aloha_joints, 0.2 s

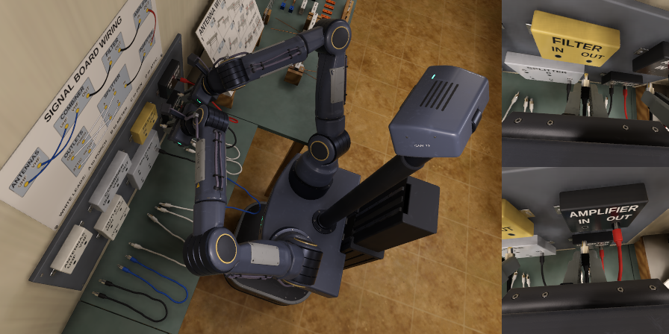R joints 30 27 67 100 -72 61 57, 546 -157 1109, 61 -1 -79, -2 -100 0, 12. L joints 3 45 64 89 -83 70 77, 548 -32 1110, 61 -15 -78, -1 -98 18, 12. Torso joints 508. Base. Camera 286 410 1985, 0 -43 -91, -94 -31 15
[0.047, 0.787, 1.120, 1.562, -1.442, 1.222, 1.352, 0.11, 0.529, 0.474, 1.165, 1.739, -1.251, 1.072, 0.987, 0.11, 0.508, 0.000, 0.000, 0.000]

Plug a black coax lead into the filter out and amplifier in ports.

[0.028, 0.796, 1.113, 1.538, -1.443, 1.229, 1.346, 0.00, 0.548, 0.471, 1.171, 1.726, -1.237, 1.066, 0.955, 0.00, 0.507, 0.000, 0.000, 0.000]
